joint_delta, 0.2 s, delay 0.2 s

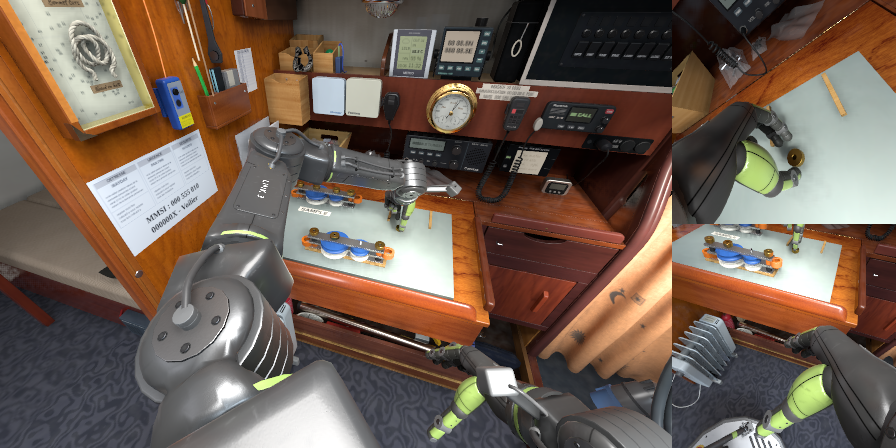R joints 24 -6 -44 120 -146 101 -144, 282 141 63, -42 30 -86, 73 67 -12, 96, tips 15 -12 123, 21 106 124, 4 106 125, -13 107 122, -28 104 102. L joints 102 64 -120 84 58 -63 84, 544 511 43, 0 0 -100, -62 -78 0, 36, tips 15 -22 124, 24 -72 125, 6 -72 125, -10 -40 66, -21 -40 59. Torso joints 346. Base. Head 59 38. Camera 66 77 527, 40 67 -62, 86 -51 0

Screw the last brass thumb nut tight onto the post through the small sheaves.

L490498500497495508507499t500500500i500500500m500500500r500500500l500500500 B500500500
